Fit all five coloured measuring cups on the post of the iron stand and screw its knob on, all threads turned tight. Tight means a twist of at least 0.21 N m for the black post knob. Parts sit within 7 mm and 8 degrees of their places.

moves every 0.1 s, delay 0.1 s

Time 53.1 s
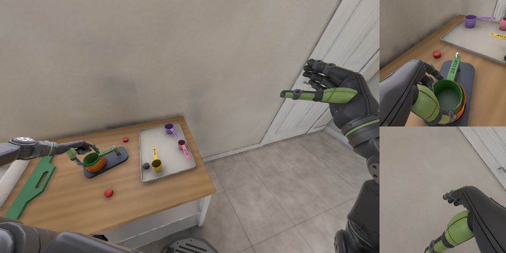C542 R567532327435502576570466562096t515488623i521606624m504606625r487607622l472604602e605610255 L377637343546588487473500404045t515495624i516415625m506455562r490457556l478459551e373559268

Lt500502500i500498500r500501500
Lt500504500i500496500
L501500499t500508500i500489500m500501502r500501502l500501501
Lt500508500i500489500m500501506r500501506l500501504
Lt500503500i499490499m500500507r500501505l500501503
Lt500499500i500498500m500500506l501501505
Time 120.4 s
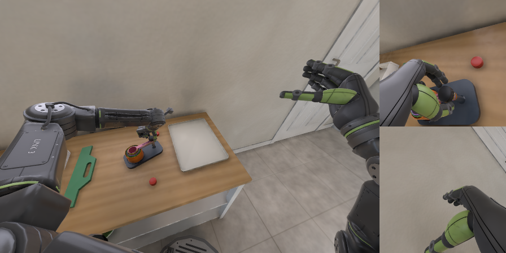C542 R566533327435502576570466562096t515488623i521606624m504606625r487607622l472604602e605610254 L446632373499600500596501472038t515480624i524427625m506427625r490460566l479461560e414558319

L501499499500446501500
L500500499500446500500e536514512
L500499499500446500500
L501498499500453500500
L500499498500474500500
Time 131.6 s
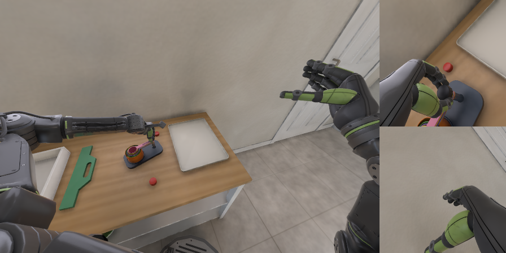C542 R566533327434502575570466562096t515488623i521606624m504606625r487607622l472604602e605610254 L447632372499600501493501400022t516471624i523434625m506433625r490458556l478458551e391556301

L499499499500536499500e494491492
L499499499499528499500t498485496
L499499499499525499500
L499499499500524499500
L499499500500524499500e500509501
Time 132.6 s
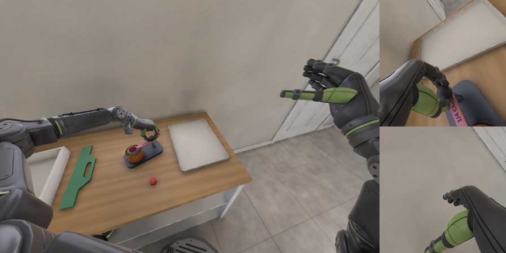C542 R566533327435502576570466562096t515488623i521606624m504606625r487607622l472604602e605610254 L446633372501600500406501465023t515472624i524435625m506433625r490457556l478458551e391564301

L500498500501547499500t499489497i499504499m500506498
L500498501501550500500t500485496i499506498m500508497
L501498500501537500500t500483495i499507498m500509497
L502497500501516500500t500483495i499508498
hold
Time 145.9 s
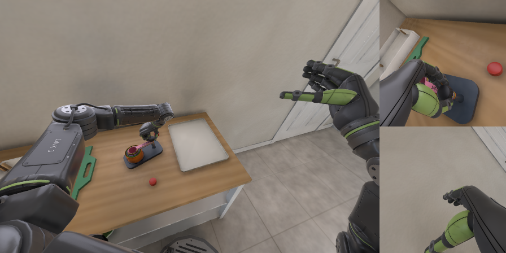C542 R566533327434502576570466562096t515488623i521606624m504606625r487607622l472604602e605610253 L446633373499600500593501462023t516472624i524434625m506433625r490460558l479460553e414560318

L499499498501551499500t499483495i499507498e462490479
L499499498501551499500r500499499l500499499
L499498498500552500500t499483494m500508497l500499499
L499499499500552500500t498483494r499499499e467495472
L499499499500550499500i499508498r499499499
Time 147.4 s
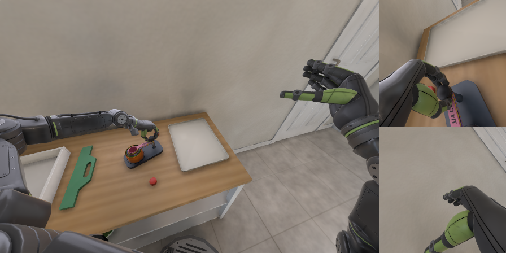C542 R566532327435502576570466562096t515488623i521606624m504606625r487607622l472604602e605610254 L446633373501600501422501437023t515472624i524434625m507432625r489457556l478458551e389559299

L501498500501537500500t499489497
L500498500501544499500t499488497
L500498500500549499500t500486496i499506498m499508497
L501497500500545500500t500484495i499507498m499509497
L501497500501527500500t500482495i499508498
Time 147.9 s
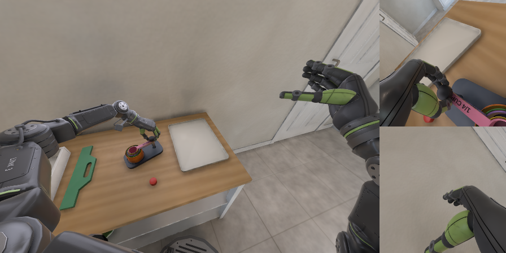C542 R566533327435502576570466562096t515488623i521606624m504606625r487607622l472604602e605610254 L446633373502600500400502506023t515472624i524434625m506433625r489457556l478458551e402569310

Li499507498
hold
Lt499484495
Lt498490497i499504499m500506498
Lt498491497m500505498
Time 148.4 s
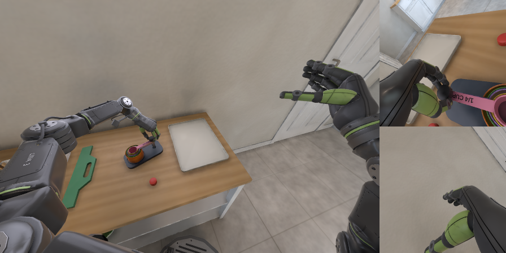C542 R566533327435502576570466562096t515488623i521606624m504606625r487607622l472604602e605610253 L446633372502600500402502521023t516472624i524434625m506433625r489457556l478458551e404569312

Lt499496499i500502499m500502499
L501497500500498501500t500499500i500499500m500499500
L501498500500496501500t500502500i500497500m500497500
L501498499500493500500t500504500i500496500m500495500
L501498499500479500500t499506500i500494500m500494500r500501502l500501501
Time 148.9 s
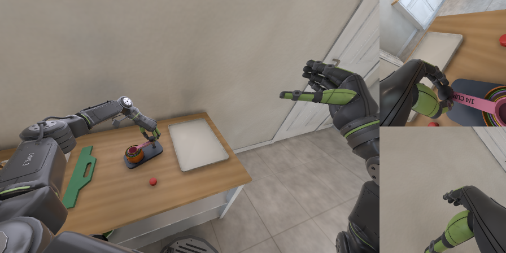C542 R566533327435502576570466562096t515488623i521606624m504606625r487607622l472604602e605610253 L447633373502600500401502512031t516476624i524431625m506429625r489457556l478458551e403569311

L500499498500461501500t499505500m500496500r500502506l501502505
L499499497500454501500r500501504l500502504e467489472
L500499497500457500500t500501500r501503504l501502504e476481479
L501499498500461500500r501502504l501501504e485475487
L501499499500466500500l501501504e492475494
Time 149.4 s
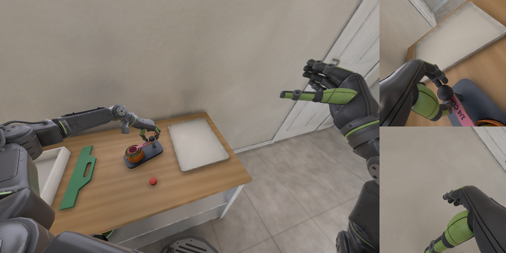C542 R566533327435502576570465562096t515488623i521606624m504606625r487607622l472604602e606610254 L446633373500600501420501440038t515480624i524427625m506426625r491461563l479461557e390561300

L501499499500471500500r500500502l500500503
L500499499500474500500r500500502
L500499498500474500500e501491501
L500499498500473501500r500499501
L501498499500472501500r499499501
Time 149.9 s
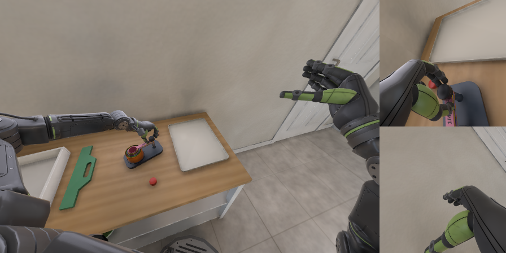C542 R566533327435502576570466562096t515488623i521606624m504606625r487607622l472604602e605610254 L446633372500600501457501410038t515480624i524427625m506426625r491460565l478461559e389554299

L501499500500471500500
L501498500501468500500
L500499500500461501500e514503515
L500498500500453501500
L500498500501449501500e529502527
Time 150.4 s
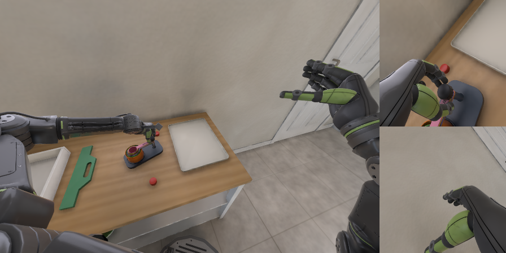C542 R566533327435502576570466562096t515488623i521606624m504606625r487607622l472604602e605610254 L446633373499600501518501402038t515480624i524427625m506426625r490460566l478461559e394556305

L501499499501448501500
L501499500500447501500
L500499499499447500500e540507526
L500499499499447500500
L500499499500447501500
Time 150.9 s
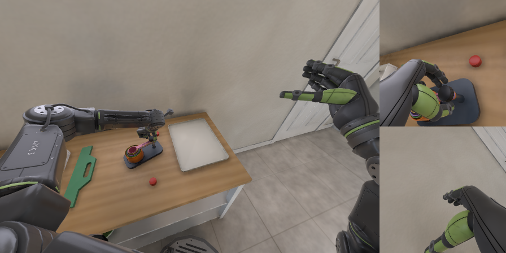C542 R566533327435502576570466562096t515488623i521606624m504606625r487607622l472604602e605610254 L446633373499600501591501459038t515480624i524427625m506426625r490460566l478461559e413560318

L501500499499447501500e540511516
Re498502503 L501499499499448500500
L501498500500448500500
L500499499500453501500
L500498499500472501500
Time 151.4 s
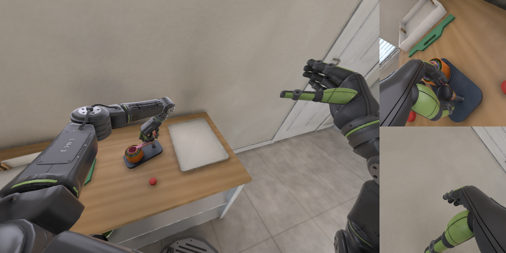C542 R566532327435502576570466562096t515488623i521606624m504606625r487607622l472604602e604610254 L446632373499600499583502555038t515480624i524427625m506426625r490460566l478461559e431566324

L499499498500491500500
hold
L499499499
Lt500493500i500507500m501507500
L500499500500500500500t500496500i499501500m500502500
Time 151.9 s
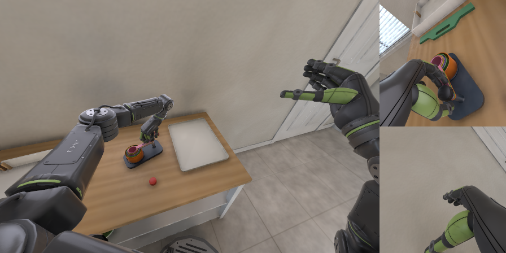C542 R566532327435502576570466562096t515488623i521606624m504606625r487607622l472604602e605610254 L446632373499600499582501558036t515479624i524428625m506428625r490460566l478461559e432567324

L500499499t501487497i499506499m500506498r500500498l501500498
Lt500496500i500505500m500505500r501500500l501500500
Lt499501500i500504500m500504500r500500501
Lt500498500i500499500m500501500r500500501
Lt501485496i499503499m500504498r500500498l500500499
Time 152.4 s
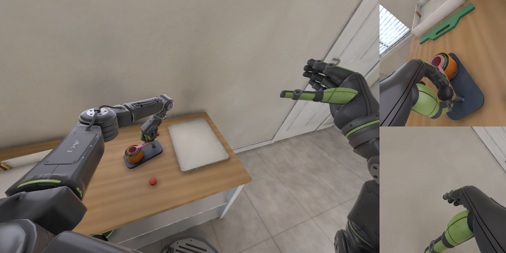C542 R566532327435502576570466562096t515488623i521606624m504606625r487607622l472604602e605610254 L446632373499600498582502558027t516474624i524432625m506433625r490460566l479461559e432567324

Lt502474491i499509497m500508496r500500497l500500497
L500499499500502500500t502474491i499511497m500510496r500500497l501500497
L499498499500509500500t502474491i499513496m499513495r500500497
L498498498501519500500r500500497l501499498e488492498
L498498498501533500500l500500498
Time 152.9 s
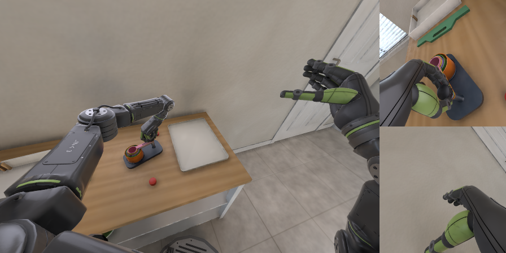C542 R566532326434502576570466562096t515488623i521606624m504606625r487607622l472604602e604610254 L446632373499600499589501546022t516471624i524434624m506433624r490460562l479461556e430565324

L498498498500545500500i498511497r500500497l500500498
L498499498500550499500l500500498
L498499498500551499500e467486488
L498499498500551500500m500511496r500499498l500499498
L498499499500551500500
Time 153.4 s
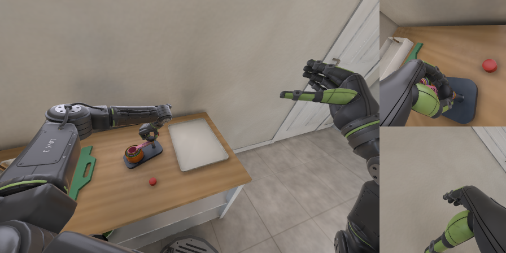C542 R566533327434502576570466562096t515488623i521606624m504606625r487607622l472604602e604611253 L447633373499600500591501459022t518471624i524435625m505434624r490460559l479460553e413560318

L497499499500551499500e463492479
L497499499500551499500t499474490r499499499l500499499
L498499499500551499500
L498499499500550499500e467496473
L498499499501549499500t497474491r500499499l500499499
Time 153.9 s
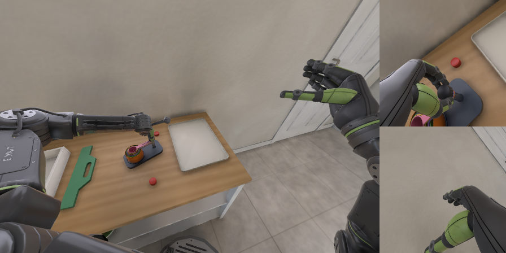C542 R566533327434502576570466562096t515488623i521606624m504606625r487607622l472604602e605610254 L447633373499600500522501402022t519471624i524434625m505434624r490459557l478459551e395556305

L499499499501547499500
Re500500501 L499499499500539499500e490491489
L499499500500531499500t496476491m501510496r500499499
L499499500500527500500t495477491
L499499500500525500500
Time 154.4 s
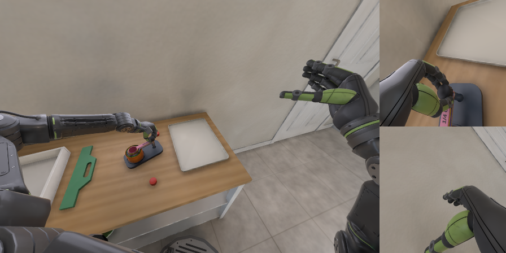C542 R566533327434502576570466562096t515488623i521606624m504606625r487607622l472604602e605610254 L446633373500600501452501412021t519470624i524434625m506434624r490457556l478458551e389553299

L500499500500516499500t494478492i499511497
hold
hold
hold
L501498500501509500500t492478492m500509497
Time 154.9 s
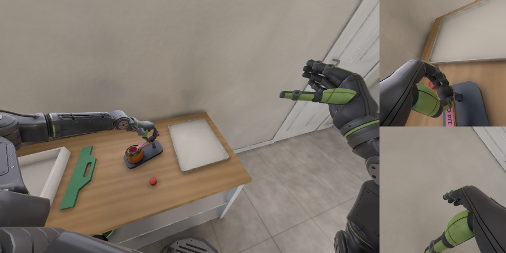C542 R566533327435502576570466562096t515488623i521606624m504606625r487607622l472604602e605610254 L446633373501600501444501417021t519471624i524434625m506434624r490457556l478458551e389553300

L501498499501517500500e500509501
L501498499500520500500
L501498500500519500500
L501498500500513499500
L501498499t491478491
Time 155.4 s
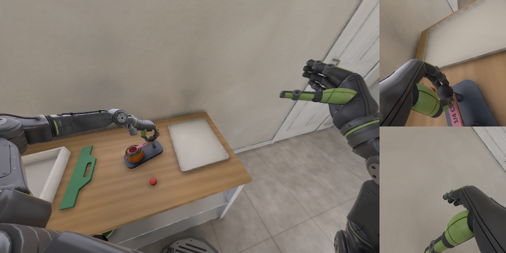C542 R566533327435502576570466562096t515488623i521606624m504606625r487607622l472604602e605610254 L446633373501600501423501436021t519471624i524434625m505434624r490457556l478458551e390557300

hold
hold
L501498499501509500500t490476491m501510497
L501498500501517500500
L501498500500520500500
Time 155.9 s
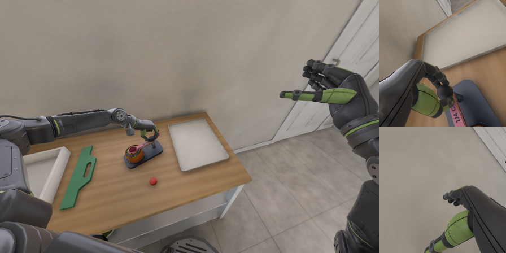C542 R566533327435502576570466562096t515488623i521606624m504606625r487607622l472604602e605610254 L446633373501600501416502445021t519470624i524434625m506434625r490457556l478458551e390559300

L501498500500519500500
L502498499500513500500t488477491m501509496
hold
Lt487478491i499510497
Lt487479491m500508497
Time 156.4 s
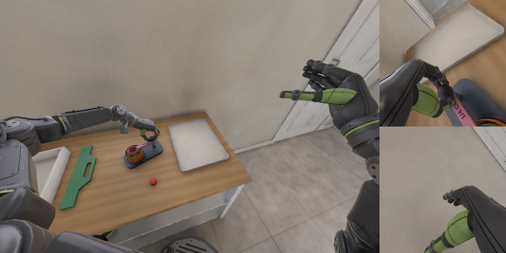C542 R566533327435502576570466562096t515488623i521606624m504606625r487607622l472604602e605610254 L446633373501600501408502460021t520470624i524434625m506435624r490457556l478458551e392561302

L501498499500503500500t487479492
L501498499500510500500
L501498500501517500500t487477491
L501498500501520500500
L501498500500519500500e514503513
L501498500500513500500
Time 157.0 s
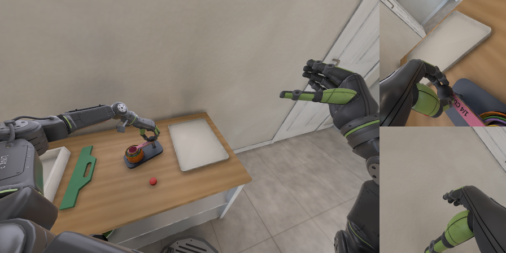C542 R566532327435502576570466562096t515488623i521606624m504606625r487607622l472604602e605610254 L446633373501600500401502484021t521470624i524434625m505435625r490457556l478458551e396563306

Lm501509496
hold
hold
L501498500500508500500
L501498500500514500500
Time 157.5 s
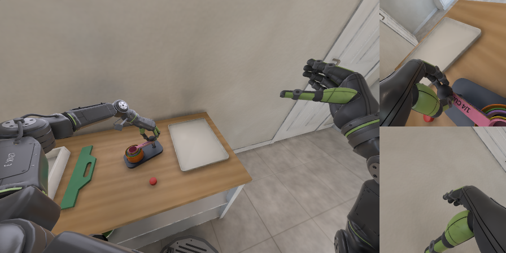C542 R566532327435502576570466562096t515488623i521606624m504606625r487607622l472604602e605610255 L446633373501600500401501489021t520470624i524434625m506434625r490457556l478458551e398563308

L502498500501516500500
L502498500501516500500
L502498500500511500500
hold
hold
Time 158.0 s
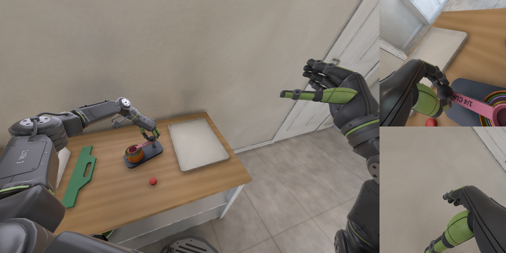C542 R566532327435502576570466562096t515488623i521606624m504606625r487607622l472604602e605610254 L446633373501600500401501511021t520470624i524434625m506434624r490457556l478458551e402564311

Lt495484494i499508498m500508497
Lt496494498i500503499m500503499
Lt500501500i500499500m500499500
Lt499503500i500497500m500496500
Lt498504500i500495500m500494500
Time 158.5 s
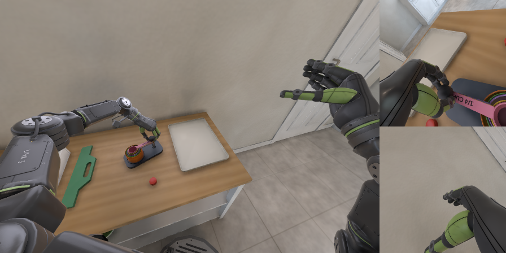C542 R566532327435502576570466562096t515488623i521606624m504606625r487607622l472604602e605610254 L446633373501600500401501512025t522473624i525432625m505433625r490457556l478458551e402564311

L500498499t495518500i500483500m500482500r500501504l500502504
Lt493522500m501485501r500501503l500501503
Lt494517500i499489500r500502507l501502506
Lt497505500r500501504
Lt499498500l500500503
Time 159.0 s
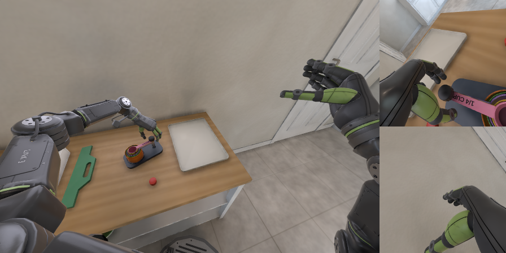C542 R566532327435502576570466562096t515488623i521606624m504606625r487607622l472604602e605610254 L446632373501600500401501512062t515493624i524416625m506416625r490459562l478460556e402564311

L500497499r500500502l500500502
L500490499500499500500r500500502l500500502
L500480498500497500500r500500502
L501468495500490500500r500500502e485483490
L501462490500483501500e476478481
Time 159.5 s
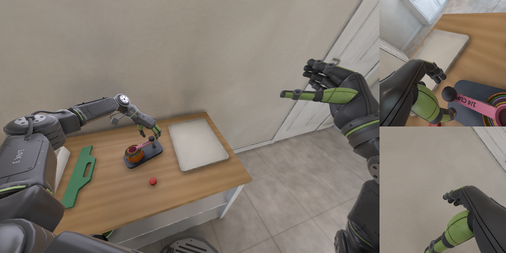C542 R566532327434502576570466562096t515488623i521606624m504606625r487607622l472604602e605610254 L446625372502600500400502506060t515491624i524416625m506416625r490459565l478460559e399560308

L500464478500477501500l501501501e467481469
L500470467500473500500e463485459
L500472463500471500500
L502475464500473500500
L503483477500483499500
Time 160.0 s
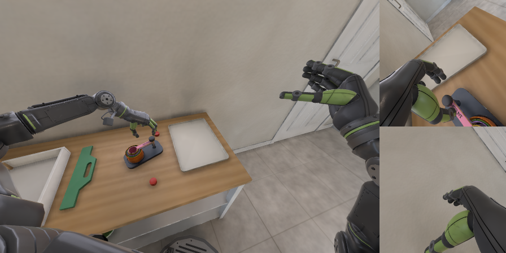C542 R566533327434502576570466562096t515488623i521606624m504606625r487607622l472604602e605611254 L447609356501600502410502456060t515491624i524416625m506416625r490459566l479461560e381554288

hold
L502499499499499500500
hold
hold
hold
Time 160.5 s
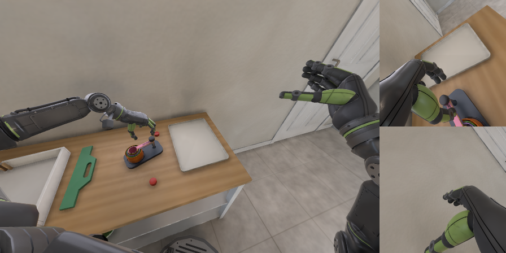C542 R566533327434502576570466562096t515488623i521606624m504606625r487607622l472604602e605610254 L447608356501600501411502454060t515491624i524416625m506416625r490459566l479461560e380553286

hold
L501498498
L501498498
hold
hold
